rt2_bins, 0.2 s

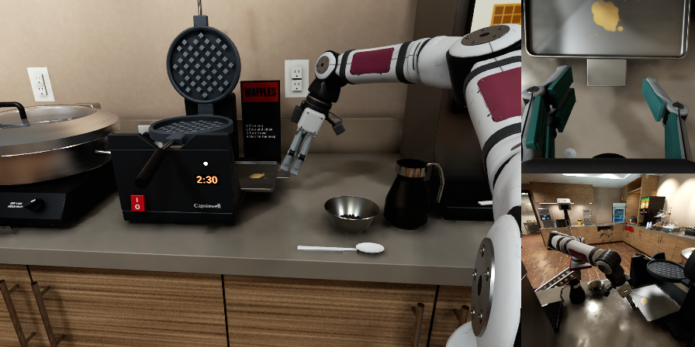R 503 -657 80, 40 0 -92, 1 -100 1, 75. Camera 467 195 371, 13 -93 -35, -99 -12 -3

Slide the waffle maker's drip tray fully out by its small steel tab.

0 122 128 154 128 131 128 96
